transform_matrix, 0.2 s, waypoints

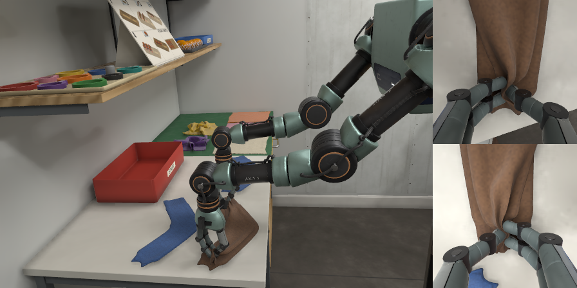R 593 -173 24, 0 4 -100, 88 48 2, 0, tips 0 -8 145, 12 6 146, -12 6 146. L 588 132 24, 0 -6 -100, -88 47 -3, 0, tips 0 9 144, 12 -6 146, -12 -4 145. Base. Camera 401 953 630, 17 -93 -32, -98 -16 -7
right matrix: -0.477 0.879 -0.003 0.593 0.878 0.477 0.041 -0.173 0.037 0.017 -0.999 0.024; gripper: 0.000; thumb: 0.000 -0.008 0.145; index: 0.012 0.006 0.146; middle: -0.012 0.006 0.146
left matrix: -0.473 -0.881 0.003 0.588 -0.879 0.472 -0.064 0.132 0.055 -0.033 -0.998 0.024; gripper: 0.000; thumb: 0.000 0.009 0.144; index: 0.012 -0.006 0.146; middle: -0.012 -0.004 0.145
base: 0.000 0.000 0.000

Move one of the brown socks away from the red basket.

right matrix: -0.477 0.879 0.001 0.592 0.878 0.477 0.037 -0.173 0.032 0.018 -0.999 0.023; gripper: 0.040; thumb: 0.000 -0.032 0.146; index: 0.012 0.029 0.147; middle: -0.012 0.031 0.147
left matrix: -0.472 -0.882 -0.002 0.589 -0.880 0.471 -0.052 0.133 0.046 -0.022 -0.999 0.023; gripper: 0.042; thumb: 0.000 0.035 0.145; index: 0.012 -0.029 0.147; middle: -0.012 -0.027 0.146
